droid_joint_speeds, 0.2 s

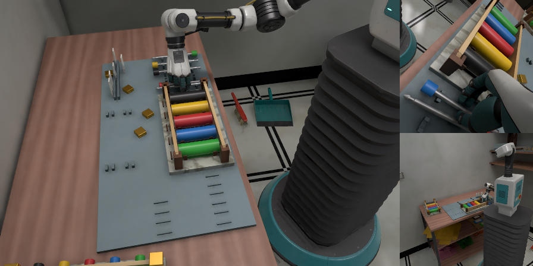R joints 26 37 71 60 -94 -78, 451 -442 858, -6 -16 -99, 34 93 -17, 13, tips 16 33 124, 24 61 125, 6 61 125, -10 40 66, -22 39 60. Torso joints 408. Base. Camera 873 416 1621, -34 -59 -73, -86 50 -1

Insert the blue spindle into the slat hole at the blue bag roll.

[0.01, -0.01, -0.04, -0.01, 0.02, -0.03, 0.97, -0.002, 0.013, 0.000, 0.000, -0.017, 0.000, 0.000, -0.012, 0.000, 0.000, 0.000, 0.000, 0.000, 0.000, 0.000, 0.000, 0.000, 0.000, 0.00]
